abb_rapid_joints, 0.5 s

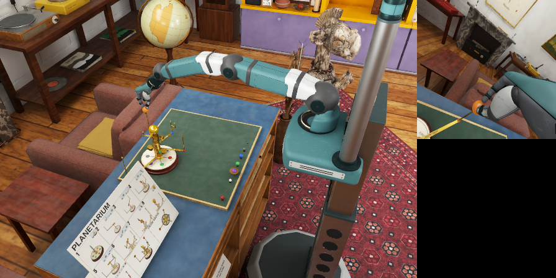R joints 7 77 36 29 7, 852 -75 243, 2 7 -100, 98 -21 1, 3, tips 15 34 124, 16 60 125, 6 44 75. Torso joints 863. Base. Camera 12 1090 1241, 30 -69 -66, -93 -37 -4
MoveAbsJ [6.8,77.0,36.1,29.4,6.8], vmax, fine, tool0;
g_MoveTo 2.7;
Set_thumb [15.2,34.0,124.4];
Set_index [15.7,59.8,125.5];
Set_middle [6.5,43.6,74.6];
Set_torso [862.9];
Set_base [0.0,0.0,0.0];

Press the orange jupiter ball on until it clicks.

MoveAbsJ [7.4,63.9,55.4,23.7,5.9], vmax, fine, tool0;
g_MoveTo 11.9;
Set_thumb [14.7,27.8,124.9];
Set_index [14.6,65.1,125.6];
Set_middle [6.4,43.6,74.7];
